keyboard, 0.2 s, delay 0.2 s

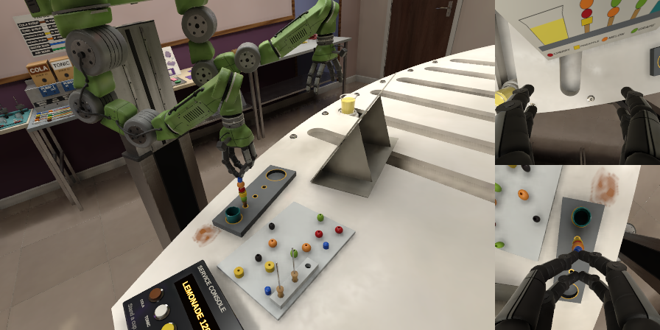R -79 451 704, 0 100 -1, -91 1 41, 0, tips 18 -4 146, 18 8 148, -18 8 147, -18 -4 147. L 257 354 1104, 0 100 0, -79 0 -62, 126, tips 18 74 147, 18 -74 147, -18 -74 147, -18 74 147. Base. Camera 595, -7 52 85, 99 14 0

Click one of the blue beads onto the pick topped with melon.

R> a1 r4 ring 0 -1 0
